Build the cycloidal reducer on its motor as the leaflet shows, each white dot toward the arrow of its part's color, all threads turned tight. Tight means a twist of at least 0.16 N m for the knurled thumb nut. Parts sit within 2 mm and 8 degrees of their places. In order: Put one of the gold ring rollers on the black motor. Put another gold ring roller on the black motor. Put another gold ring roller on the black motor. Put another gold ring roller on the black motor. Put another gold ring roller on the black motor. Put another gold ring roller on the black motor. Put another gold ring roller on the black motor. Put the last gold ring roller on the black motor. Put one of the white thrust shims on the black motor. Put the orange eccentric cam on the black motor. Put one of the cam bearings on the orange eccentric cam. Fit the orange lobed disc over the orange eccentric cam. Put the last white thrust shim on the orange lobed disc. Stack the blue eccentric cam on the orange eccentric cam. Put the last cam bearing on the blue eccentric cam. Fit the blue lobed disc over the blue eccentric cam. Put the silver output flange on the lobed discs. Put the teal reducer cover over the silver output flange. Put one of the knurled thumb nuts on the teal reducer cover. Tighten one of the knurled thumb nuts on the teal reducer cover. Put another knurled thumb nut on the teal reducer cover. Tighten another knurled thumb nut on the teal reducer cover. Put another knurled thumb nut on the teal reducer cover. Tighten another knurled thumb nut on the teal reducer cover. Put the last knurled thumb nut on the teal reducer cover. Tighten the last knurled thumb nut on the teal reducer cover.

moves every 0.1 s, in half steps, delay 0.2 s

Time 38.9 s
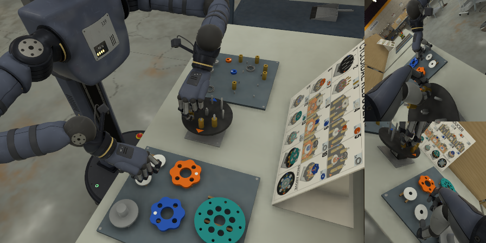C547 R455669360500600500600500490031t515515608i516579609m506543575r490540566l478539560e352615345 L491653402499600495551505586006t515464624i523445624m505442626r490457556l478458551e519620500

L500510500
L500506500m500514493
Lt498485494
hold
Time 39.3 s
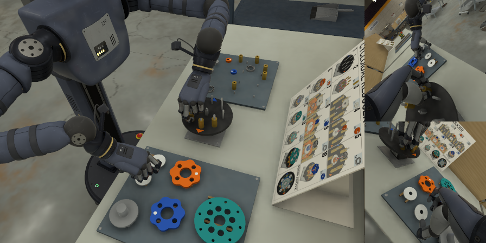C547 R455669360500600500600500490031t515515608i516579609m506543575r490540566l478539560e352615345 L492655401499600495551505586006t515464624i523445624m505442626r490457556l478458551e519621500

Lt498484494i499502499m500515492
Lt499488496m500511494
Lt499496499i500501500m500504498
Lt500501500i500499500m500499500
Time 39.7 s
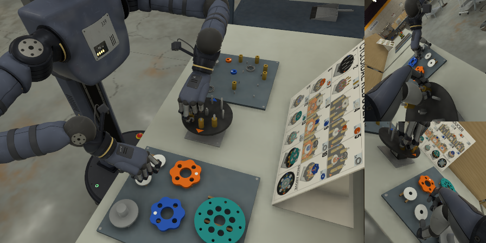C547 R455669360500600500600500490031t515515608i516579609m506543575r490540566l478539560e352615345 L492655401499600495551505586006t515464624i523445624m506442625r490457556l478458551e519622500

Lt500502500i500498500m500498500
Lt500503500i500496500m500497500
Lt500504500i500495500m500496500
Lt500505500i500493501m500495500r500502504l501502502
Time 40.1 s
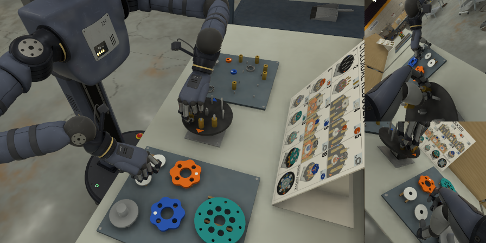C547 R455669360500600500600500490031t515515608i516579609m506543575r490540566l478539560e352615345 L491655401499600495551505586011t515467624i523442624m505439626r490457556l478458551e519622500

Lr500501503l501503503
Lm501499500r500502506l500502506
hold
L500496500l500500503
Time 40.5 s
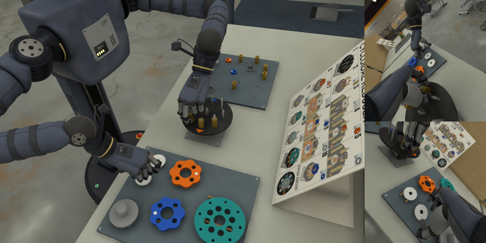C547 R455669360500600500600500490031t515515608i516579609m506543575r490540566l478539560e352615345 L491655401499600495551505586022t515471624i523436625m506434626r490459560l479461555e519622500

L500476500r500500502l501500502
L499452501t500502500i500497500m500498500r500500502e503468495
L501430504501498499500r500500502l500500502e504454496
L508420515501496499500r500500502l500500501e505454506
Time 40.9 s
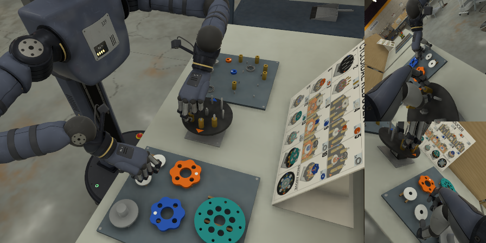C547 R455669360500600500600500490031t515515608i516579609m506543575r490540566l478539560e352615345 L491650401499600495551505586023t515472624i523435625m506434626r490460564l479461558e519619500

L523440541500492500500r500500502e510470542
L540472572500490500500
L550494589501488501500
L550504592501488501500
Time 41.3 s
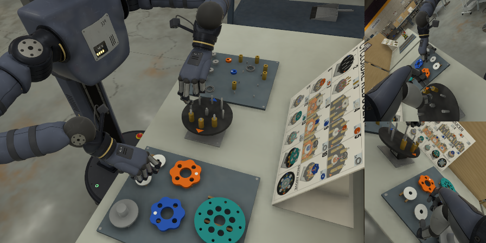C547 R455669360500600500600500490031t515515608i516579609m506543575r490540566l478539560e352616345 L496638410500600495547504588026t515473624i523433625m506433626r490460566l479461559e521612508

L547510589501490501500
L547512586503490500500
L549516588503488500500e488500591
L550518589503488500500
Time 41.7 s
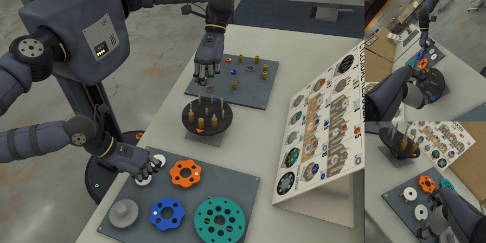C547 R455669360500600500600500490031t515515608i516579609m506543575r490540566l478539560e352615345 L507640429500600496539504592026t515473624i523433625m506433626r490460566l479461559e521615528

L550520589503490500500
L547524586501490501500
L547526586501490501500
L547526586503488500500
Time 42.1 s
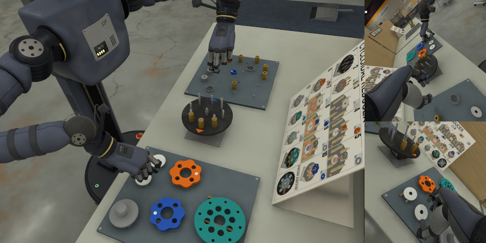C547 R455669361500600500600500490031t515515608i516579609m506543575r490540566l478539560e352615345 L517644448500600497531503595026t515473624i523433625m506433626r490460566l479461559e516616548

L547524586503488500500
L547524586503490500500e462492566
L549524588503490500500e461486561
L549524588503488500500
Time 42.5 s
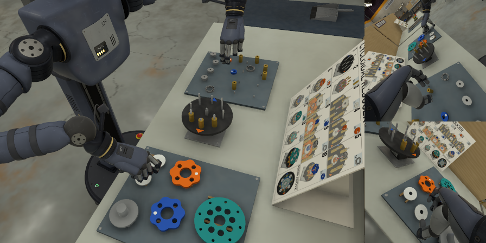C547 R455668360500600500600500490031t515515608i516579609m506543575r490540566l478539560e352615345 L528650467500600498523502597026t515473624i523433625m506433626r490460566l479461559e509616563

L546526585503488500500
L544524579503490500500
L540526569501492499500
L531528556500492500500
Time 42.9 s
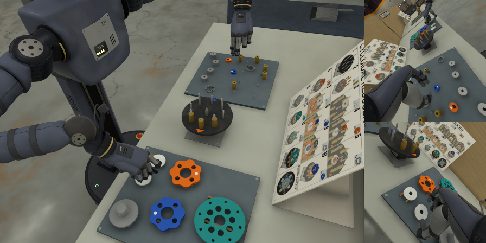C547 R455669361500600500600500490031t515515608i516579609m506543575r490540566l478539560e352615345 L538655485500600499515501599026t515473624i523433625m506433626r490460566l479461559e501614574

L516532534501494501500
L506530513503496500500
L501522501501498499500
L500510500
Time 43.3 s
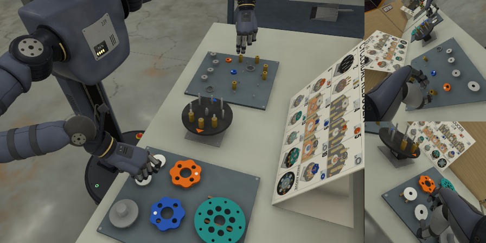C547 R455668361500600500600500490031t515515608i516579609m506543575r490540566l478539560e352615345 L542662493500600500510500599026t515473624i523433625m506433626r490460566l479461559e497614577

hold
L500500500
hold
hold
L500516497
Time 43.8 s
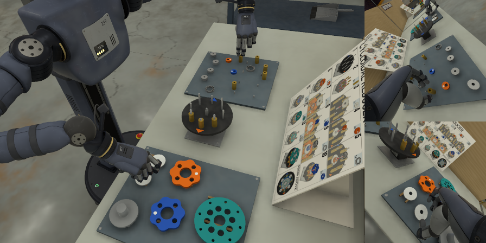C547 R455669361500600500600500490031t515515608i516579609m506543575r490540566l478539560e352615345 L542663493500600500510500599026t515473624i523433625m506433626r490460566l479461559e497615577

L502532496500498500500
L500536497
L500526500
L500514500
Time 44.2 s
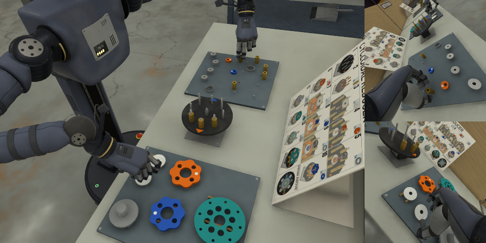C547 R455669360500600500600500490031t515515608i516579609m506543575r490540566l478539560e352615345 L542669493500600500509500600026t515473624i523433625m506433626r490460566l479461559e498616577

L500504500
hold
Lt500496500i500504500m500505500
Lt500495500m500506500
Li500505500m500506499
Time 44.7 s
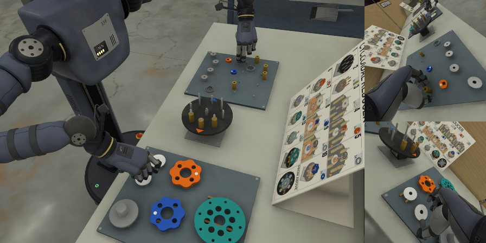C547 R455669360500600500600500490031t515515608i516579609m506543575r490540566l478539560e352615345 L542670493500600500509500600024t515472624i523433625m506434626r490460566l479461559e498616577

Lt500496500i500505500m500506499
Lt500496500i500505500m500506500
Lt500496500i500505500
Lt500501500i500505500m500499500
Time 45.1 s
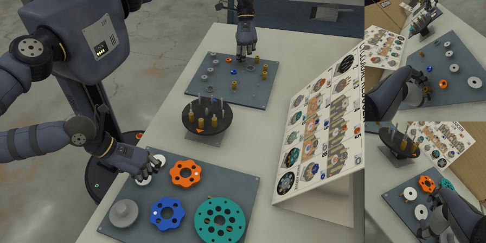C547 R455669360500600500600500490031t515515608i516579609m506543575r490540566l478539560e352615345 L542670493500600500509500600013t515468624i523439625m506441625r490460566l479461559e498616577

Li500505500
Lt500498499i500502499m500502499
Lt501489497i500502498m500506498r500500499l500500499
Lt502485496i499503498m499508497r500500497l501500497
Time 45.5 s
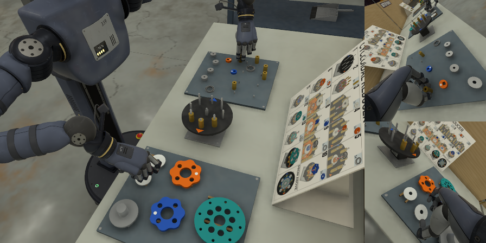C547 R455669360500600500600500490031t515515608i516579609m506543575r490540566l478539560e352615345 L542670493500600500509500600011t515469625i524444626m506441625r490460566l479461559e498616577

Lt501488497m499506498
Lt501488496i499506498m499507497r500500497l501499497
Lt501487496i499507498r500500497l501500497
Lm500507497r500500497l500500498
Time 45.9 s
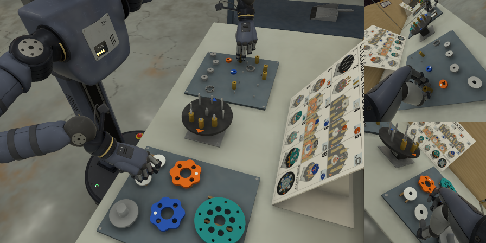C547 R455669361500600500600500490031t515515608i516579609m506543575r490540566l478539560e352615345 L542670493500600500509500600007t515465624i524443625m506443625r490460563l479461557e498616577

Lr500500497l500500498
Lm500507497r500500497l500500498
L500496500
L500480500r500499498l500499498
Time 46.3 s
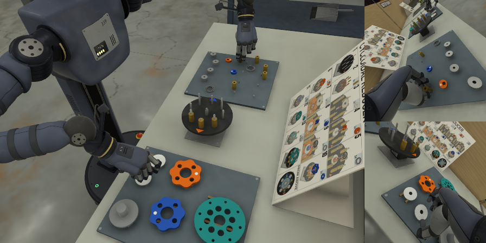C547 R455669360500600500600500490031t515515608i516579609m506543575r490540566l478539560e352615345 L542670493500600500509500600007t515465624i524444625m506443625r490460560l479461554e498616577

L499458499
L498436491500496500500
L494424481500492500500r499499499l500499499
L486434451499488501500
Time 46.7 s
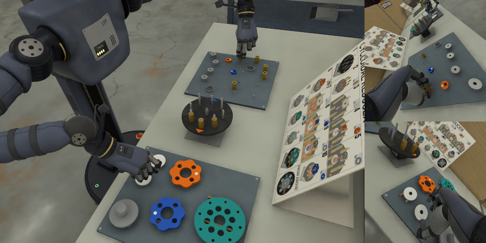C547 R455669361500600500600500490031t515515608i516579609m506543575r490540566l478539560e352615345 L542664492500600500509500600007t515465624i524444625m506443625r491459557l479460552e498615577

L478452421497484500500e530494468
L472468405499482499500r500498499l500499500
L472472402499482499500
L472476402497484500500
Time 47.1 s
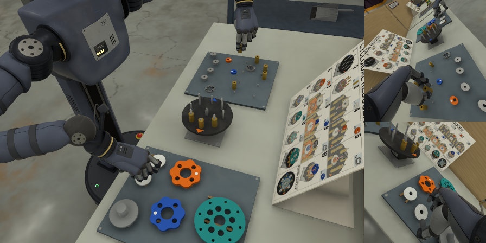C547 R455668361500600500600500490031t515515608i516579609m506543575r490540566l478539560e352615345 L539651480500600499499501600007t515465624i524444625m506443625r490458556l478459551e503614571

L472474402497484500500
L470476403499482501500
L469476402497482500500
L472474402497482500500
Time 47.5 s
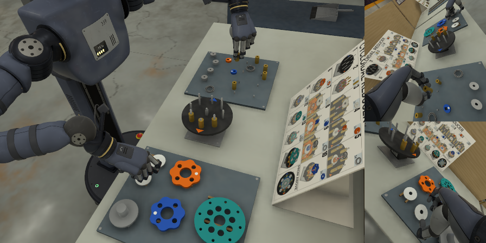C547 R455669361500600500600500490031t515515608i516579609m506543575r490540566l478539560e352615345 L533646459501600498486502599007t515465624i524444625m506443625r490457556l478458551e512615557

L472474402497482500500e533486414
L472476402497482500500e529480410
Re500502500 L470478403499482499500t500486495i498507497m500508496
L470482403499482499500t501484495i498508497m500509496
